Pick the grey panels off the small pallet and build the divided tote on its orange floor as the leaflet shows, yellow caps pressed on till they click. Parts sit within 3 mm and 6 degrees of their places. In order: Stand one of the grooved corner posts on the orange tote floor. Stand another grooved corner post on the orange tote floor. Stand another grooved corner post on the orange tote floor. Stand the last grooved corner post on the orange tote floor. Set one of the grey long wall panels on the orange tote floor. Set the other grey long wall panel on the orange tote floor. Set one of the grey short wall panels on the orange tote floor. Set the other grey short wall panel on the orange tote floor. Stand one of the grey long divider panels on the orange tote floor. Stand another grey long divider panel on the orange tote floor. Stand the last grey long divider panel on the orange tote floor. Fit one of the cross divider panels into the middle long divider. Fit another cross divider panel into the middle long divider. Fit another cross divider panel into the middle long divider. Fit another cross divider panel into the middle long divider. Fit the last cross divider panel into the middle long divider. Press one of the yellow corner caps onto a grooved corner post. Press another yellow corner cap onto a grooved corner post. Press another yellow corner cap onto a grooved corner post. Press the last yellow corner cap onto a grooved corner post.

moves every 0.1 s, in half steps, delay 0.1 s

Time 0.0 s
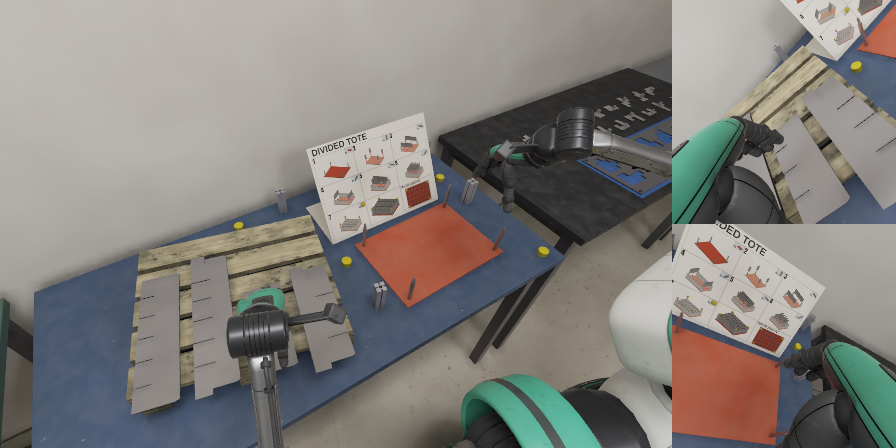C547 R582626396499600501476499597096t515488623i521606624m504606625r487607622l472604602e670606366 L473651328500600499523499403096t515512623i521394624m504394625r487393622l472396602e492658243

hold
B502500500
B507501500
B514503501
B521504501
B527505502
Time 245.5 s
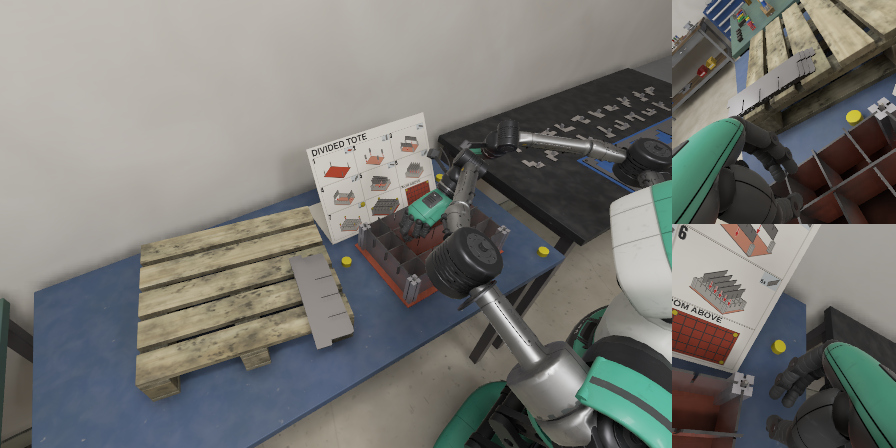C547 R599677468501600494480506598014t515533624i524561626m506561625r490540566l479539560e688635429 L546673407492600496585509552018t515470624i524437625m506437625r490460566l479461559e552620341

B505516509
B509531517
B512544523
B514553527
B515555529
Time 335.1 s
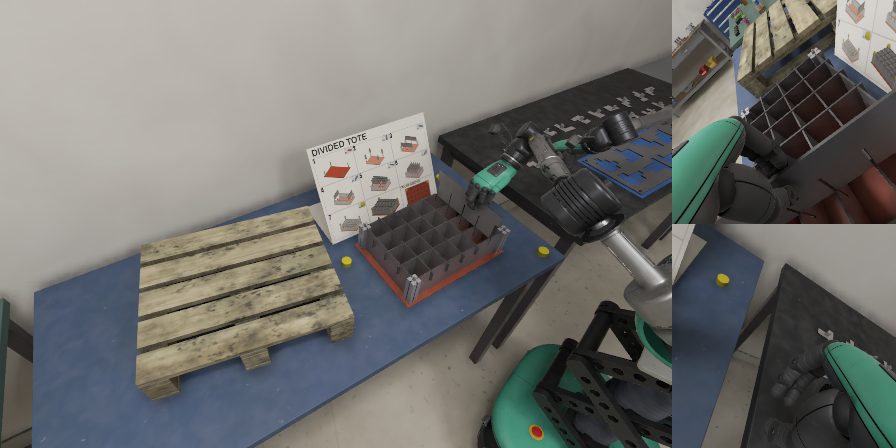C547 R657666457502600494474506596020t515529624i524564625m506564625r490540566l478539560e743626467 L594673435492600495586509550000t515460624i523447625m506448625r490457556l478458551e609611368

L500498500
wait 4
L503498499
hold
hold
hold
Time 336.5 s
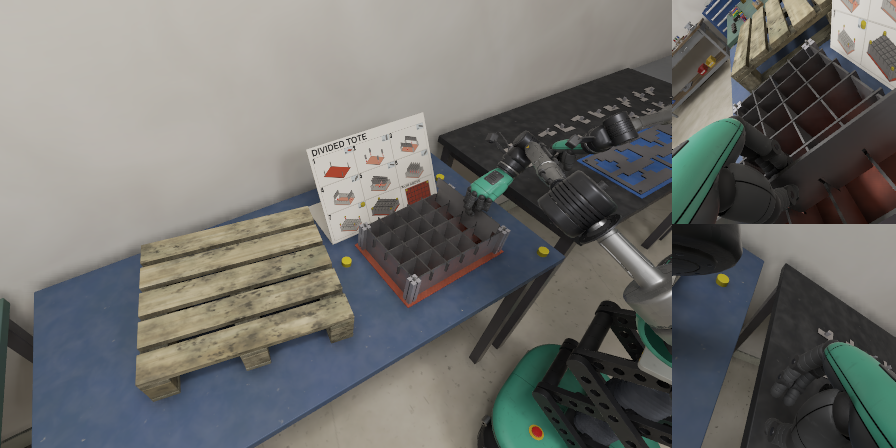C547 R657666457502600494474506596020t515529624i524564625m506564625r490540566l478539560e743625466 L594681435492600495586509550000t515460624i523447625m506448625r490457556l478458551e609613370

L501518498
L501508498502498501500
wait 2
L500498500
L500500500
L500506500
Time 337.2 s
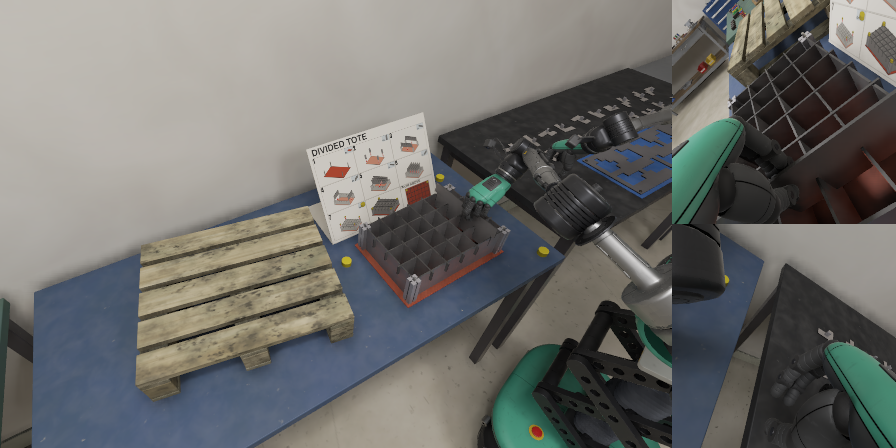C547 R657666457502600494474506596020t515529624i524564625m506564625r490540566l478539560e743625466 L594685435492600495586510551000t515460624i523447625m506448625r490457556l478458551e609616370

L498516499501500498500
L498532499
L500544500t502485494i499507497
L501540498
L501524498e502508505
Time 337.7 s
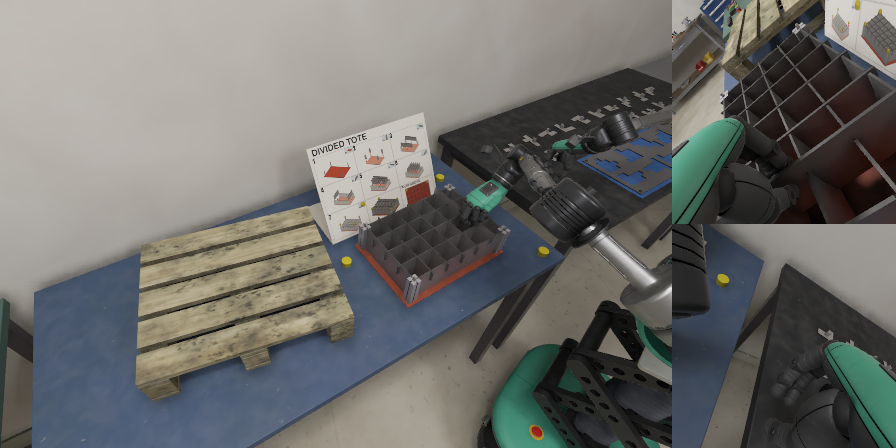C547 R657666457502600494474506596020t515529624i524564625m506564625r490540566l478539560e743625466 L593691435493600495586509551000t515461624i523447625m506448625r490457556l478458551e608619371

L501510498e502500501
Le502498501
hold
hold
R491506525502486501500 L500502500t500492497i499503499m499504498
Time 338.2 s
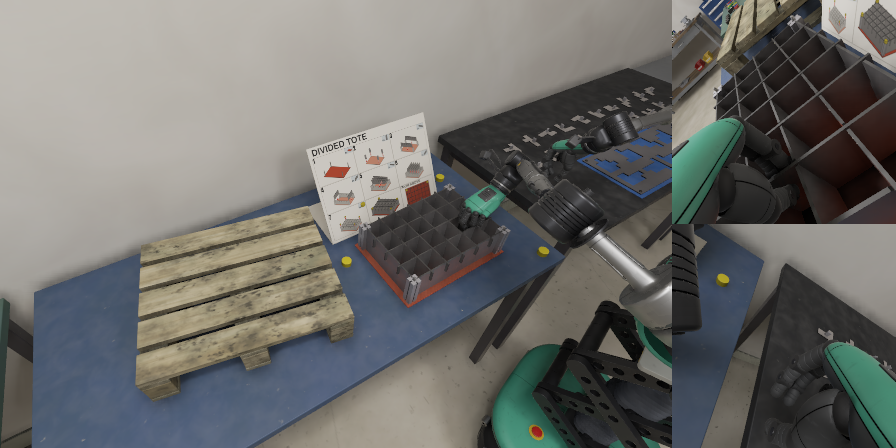C547 R657666457502600494474506596020t515529624i524564625m506564625r490540566l478539560e743626467 L593694435492600495586509551000t515460624i524447625m506448625r490457556l478458551e608620372

R485514549503472502500 L500494500t500501500i500499500m500501500
R481520563503464502500 L500460500m500499500
R480518565503464504500 L499418502t500501500i500498500m500498500
R481518563504464505500 L500392500t500501500i500498500m500498500e506450481
R482518561504464505500 L501398498t500502500i500497500m500497500e510454485
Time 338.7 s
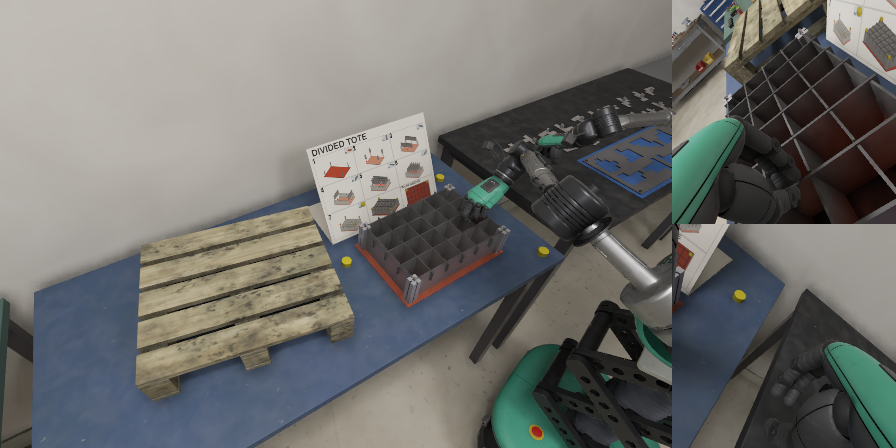C547 R653669470501600497450504587020t515529624i524564625m506564625r490540566l478539560e748630466 L593684435493600496586509551002t515463624i524445625m506446625r490457556l478458551e608617370

R482518561505464503500 L503434499t500507500i500492500m500491500r500500503l500500503e509470491
R481518558504466505500 L500476500t500506500r500502506l501502505
R488512539503478504500 Lr500501503l500501503
R496506516 Lr500503504l500502505
R499500502502498501500 Lr500501505
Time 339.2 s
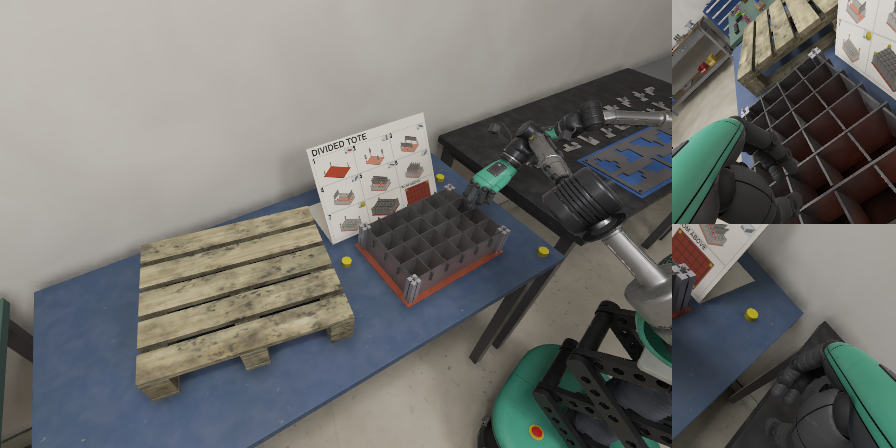C547 R649673483500600500430500571020t515529624i524564625m506564625r490540566l478539560e752633466 L593673435493600496586508551017t515469624i524437625m506437625r490458561l478460555e610610368

Ll501501503
Lr500500502
Lr500500501 B499505495
Ll500500501 B497513488
B495523478
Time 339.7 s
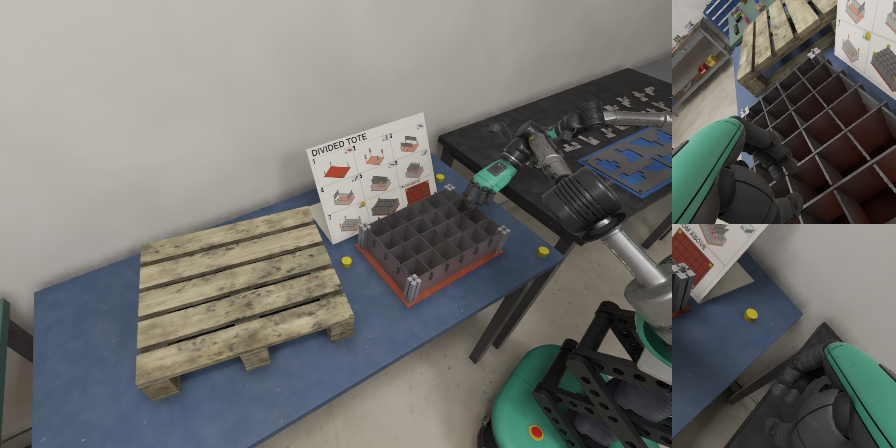C547 R650674483499600500430499572020t515529624i524564625m506564625r490540566l478539560e752633465 L594673436493600495586509550018t515469624i524437625m506437626r490460566l479461559e609610368

B493532470
B492541462
B491549455
B490555449
B489559445
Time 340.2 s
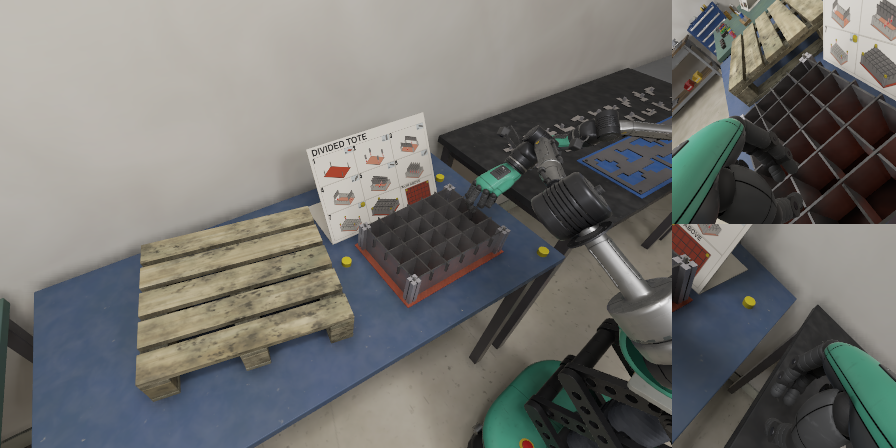C547 R656674472499600500440499580020t515529624i524564625m506564625r490540566l478539560e755633444 L595672433492600497592509539018t515469624i524437625m506437626r490460566l479461560e602610364

B489562443
B489564441
B489563441
B489561443
B490558447
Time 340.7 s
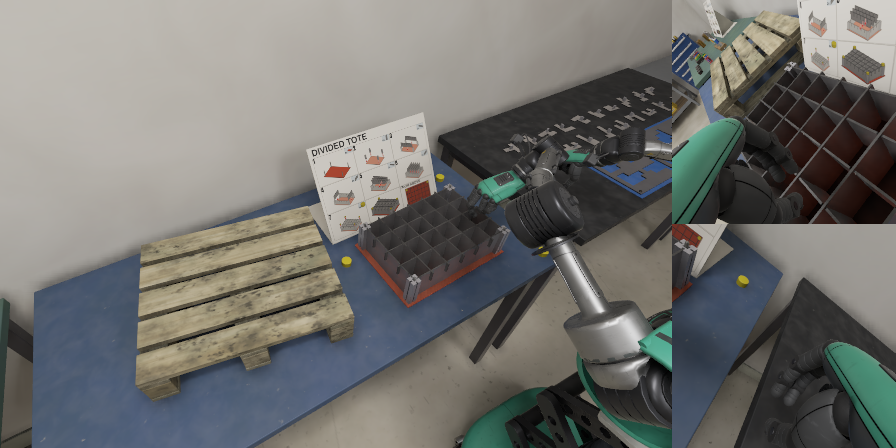C547 R663673454500600501458499591020t515529624i524564625m506564625r490540566l478539560e755633407 L595672428492600498598508519018t515469624i524437625m506437626r490460566l479461560e589610360

B490553451
B491545457
B492537465
B494529474
B496520482
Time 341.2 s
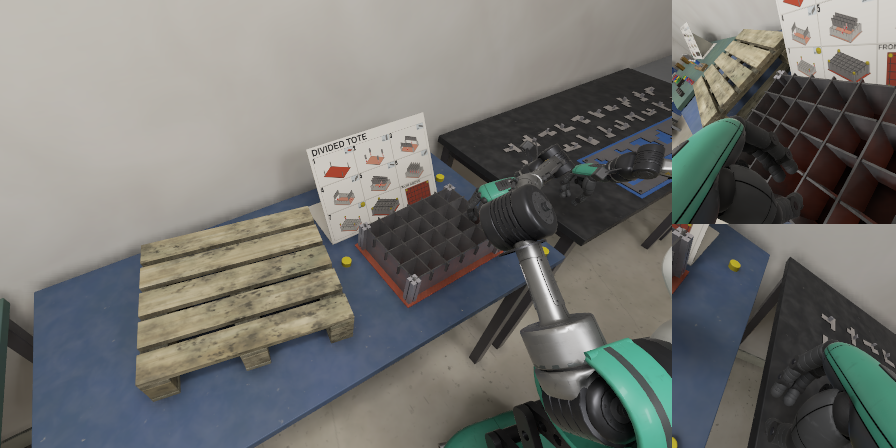C547 R666673440500600501472499596020t515529624i524564625m506564625r490540566l478539560e749633377 L595672424492600500600508504018t515469624i524437625m506437626r490460566l479461560e578610358

B498509491
hold
hold
hold
hold
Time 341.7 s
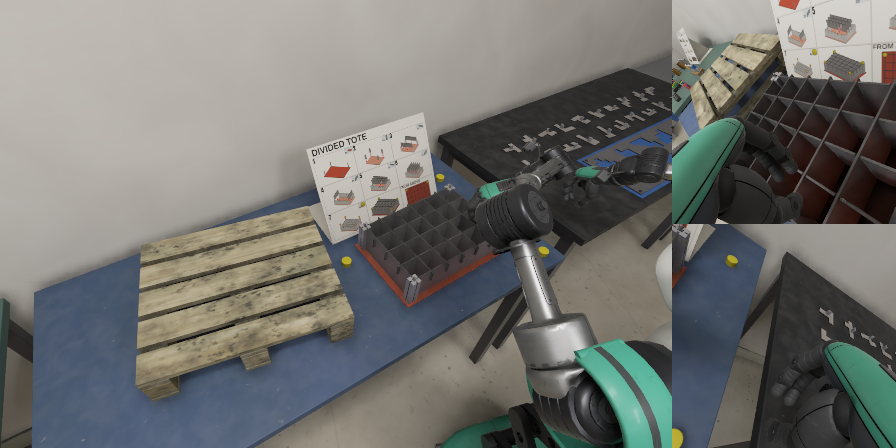C547 R667674438500600501475499597020t515529624i524564625m506564625r490540566l478539560e747633371 L595673424491600500600509501018t515469624i524437625m506437626r490460566l479461560e575610358

hold
hold
hold
R480500471502500501500t500498500i500502500m500502500 L474498497500516500500t500502500i500498500m500498500
R459502443t500493500i500508500m500508500 L447498493498530499500t500508500i500492500m500493500
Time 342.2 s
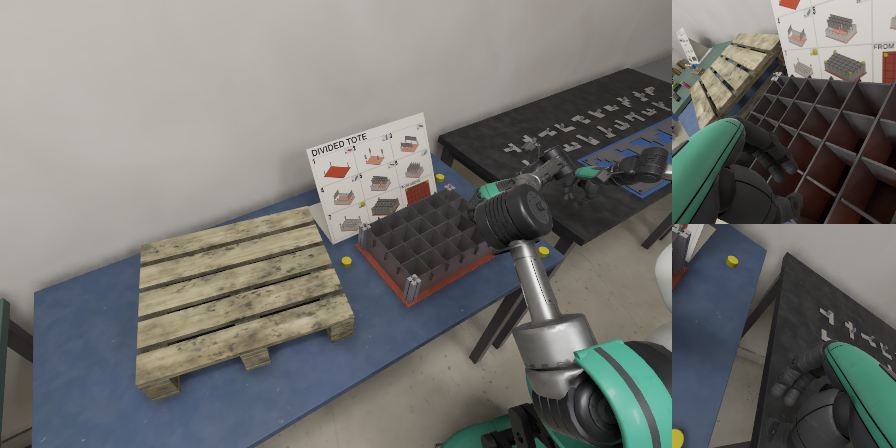C547 R666674438500600501475499597020t515529624i524564625m506564625r490540566l478539560e747633372 L595673424492600500600508500018t515469624i524437625m506437626r490460566l479461560e575610358

R452512434504502500500t500487500i500513500m500513500 L430498491499538497500t500513500i500487500m500487500
R459524445t500488500i500512500m500512500 L431498489499538497500t500513500i500487500m500487500
R470540458 L434498491500538500500e426482452
R478548470 L436498492500538500500i500497500e430486450
R486562481 L436498492500538500500e431492448
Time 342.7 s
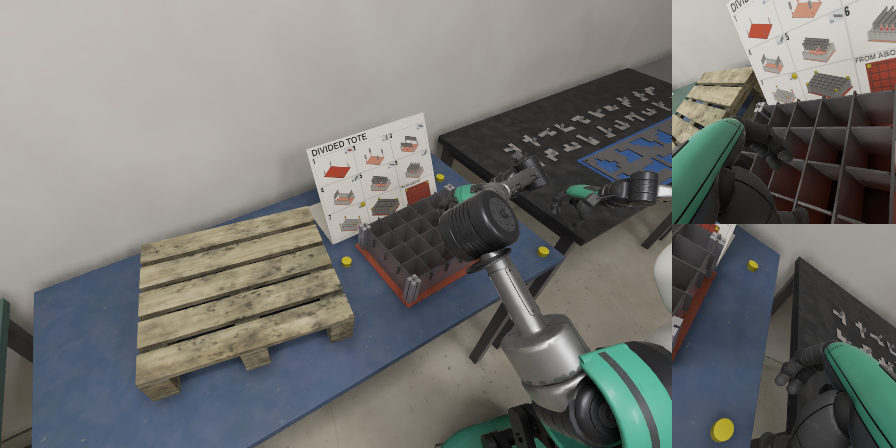C547 R656680424499600503475497597048t515515624i524579625m506578625r490540566l478539560e746634373 L578673422493600502594507467048t515484624i524421625m506421626r490460566l479461560e557606349

R491570488 L433498493498538499500e431498443
R497576494502500501500 L431498492498538499500
R499576497 L434500491498538499500
R500548500 L434498491500540500500
L434498491501540498500e431538434
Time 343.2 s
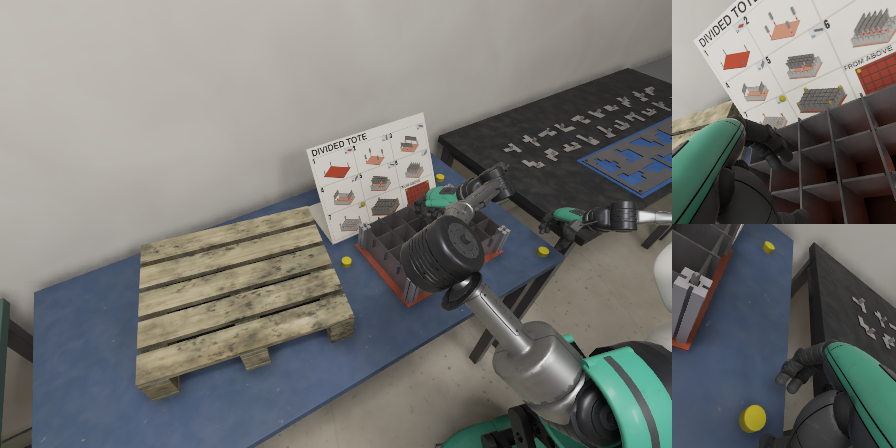C547 R654698422499600503475497597049t515515624i524579625m506579625r490540566l478539560e745640375 L561673420494600503578506437049t515485624i524421625m506421626r490460566l479461560e539606335

L434496491501538498500
L432498490498536499500
L433498493498538499500
L433498493500538500500
L433498493501538498500
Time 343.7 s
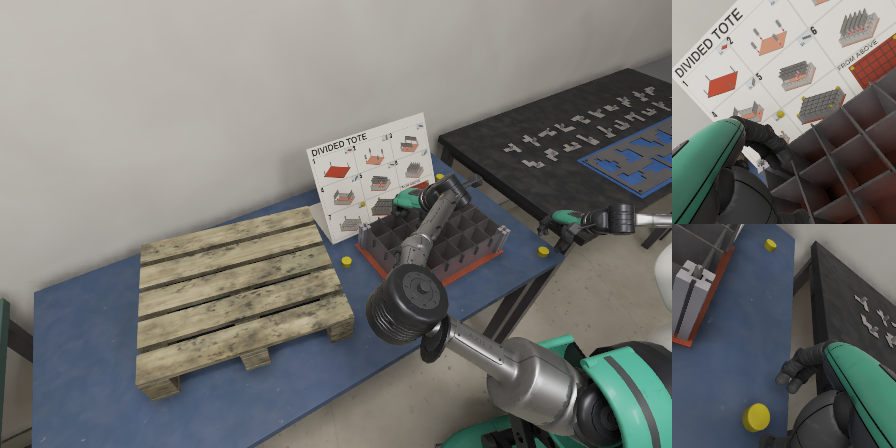C547 R654698422498600503475496597049t515515624i524579625m506579625r490540566l478539560e744641375 L543673418497600503551505414049t515485624i524421625m506421626r490460566l479461560e525615319

L434498491501538498500
L433498493498538499500
L434500491498540499500
L433500493498540499500
L433500493500538500500
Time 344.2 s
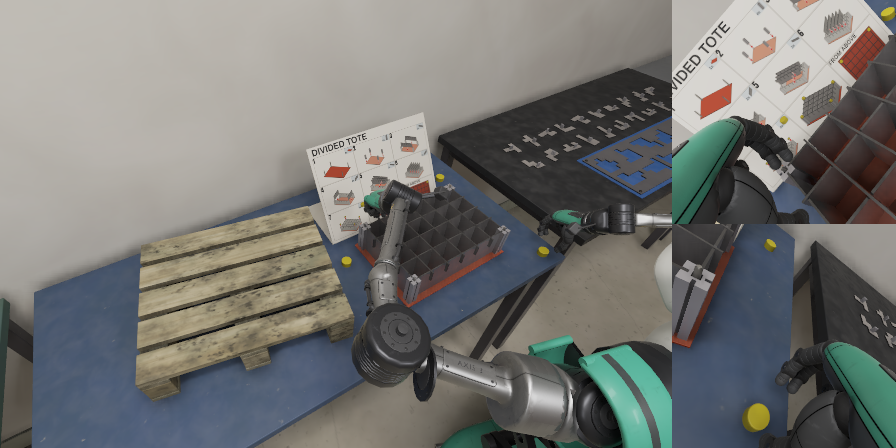C547 R655698422498600503475496597049t515515624i524579625m506579625r490540566l478539560e744641375 L526673415499600504519504402049t515485624i524421625m506421626r490460566l479461560e518624307

L438502493500536500500
L440508492500534500500
L447516493500532500500
L451524493500528500500
L459534496500524500500
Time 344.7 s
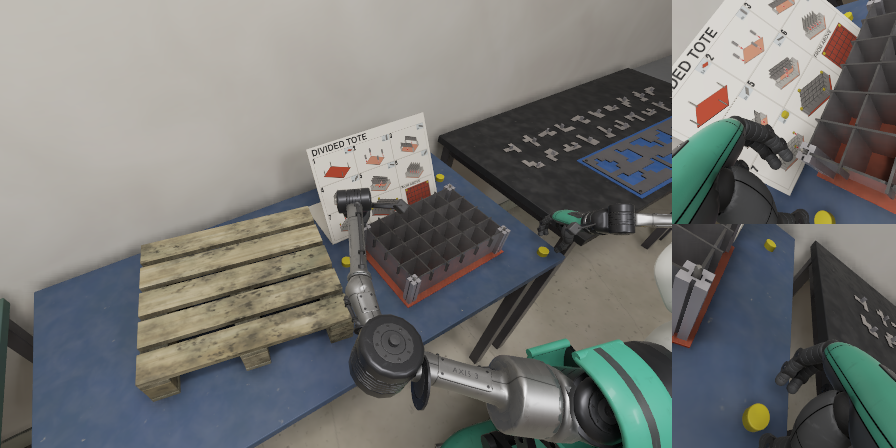C547 R654698422498600504475496597049t515515624i524579625m506579625r490540566l478539560e744641375 L511675413501600504489504401049t515485624i524421625m506421626r490460566l479461560e517629305

L466544495500520500500
L477558496500516500500
L483570497500510500500
L491580500
L497582498e500518509
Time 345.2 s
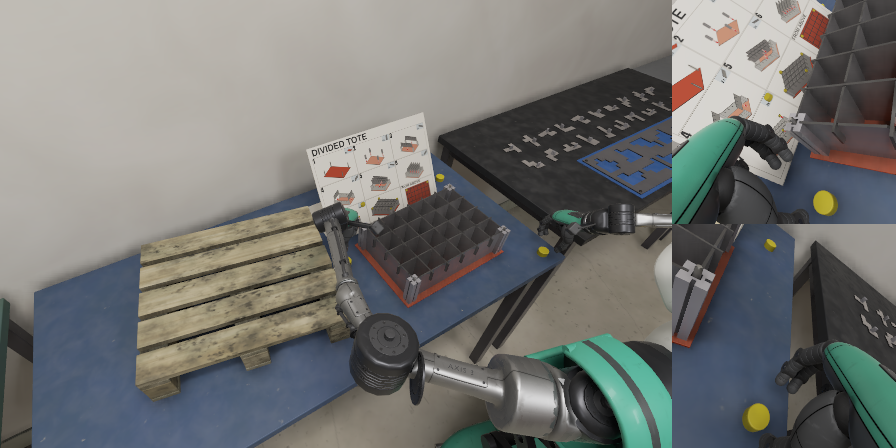C547 R654698422499600504475496597049t515515624i524579625m506579625r490540566l478539560e744641375 L504690412501600503475503403049t515485624i524421625m506421626r490460566l479461560e517634309

L499556497500500500500
hold
hold
hold
hold
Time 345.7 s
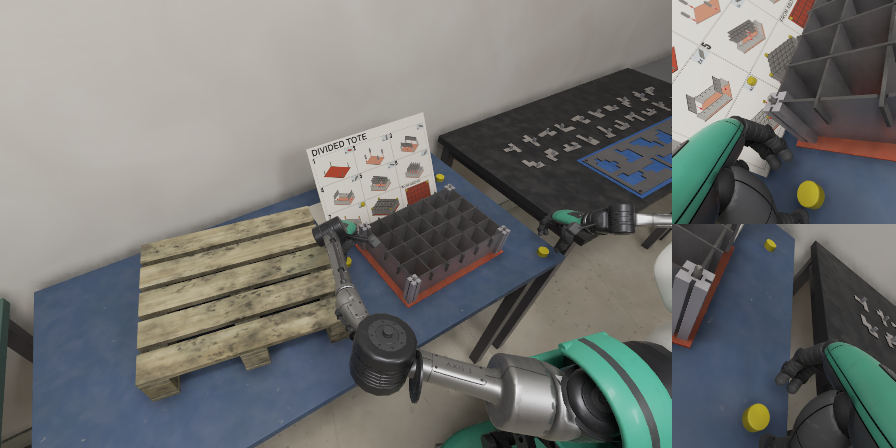C547 R654698422498600504475496597049t515515624i524579625m506579625r490540566l478539560e744641375 L503699412501600503475503403049t515485624i524421625m506421626r490460566l479461560e517636310

hold
hold
R498500499
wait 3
R500526500 L500526500
R501552498t500503500i500497500m500497500 L500552500t500497500i500503500m500503500
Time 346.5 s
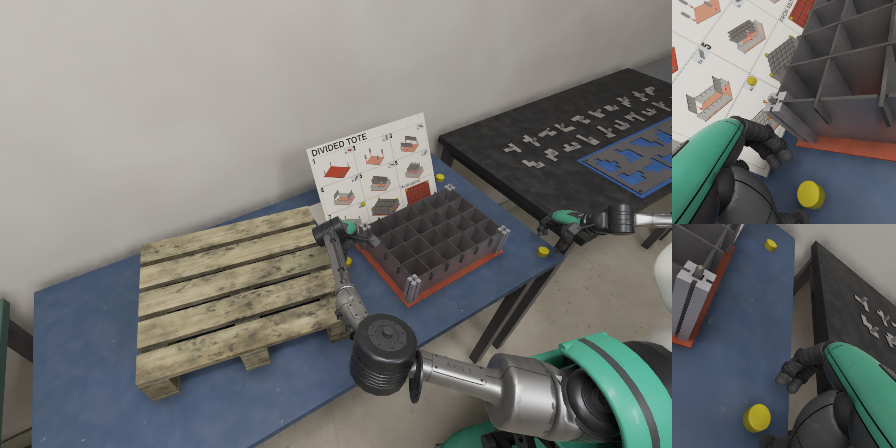C547 R654698422499600503475496597049t515515624i524579625m506579625r490540566l478539560e744641375 L503699412501600503475503403049t515485624i524421625m506421626r490460566l479461560e517636310

R501560498t500505500i500498500m500498500e495514504 L500560500t500495500i500502500m500502500
R499544502t501512499i500495500m500495499r500500498l501500498 L500544500t501489499i499505500m500505499r500500498l500500498
R500522500t500502500i500499500m500499500r499500500l501500500 L500524500t500498500i500502500m500502500r499500500l501500500
Rt500497500r500500501 Lt500503500i500501500
Rl500500501 Li500499500m500499500r500500501l500500501
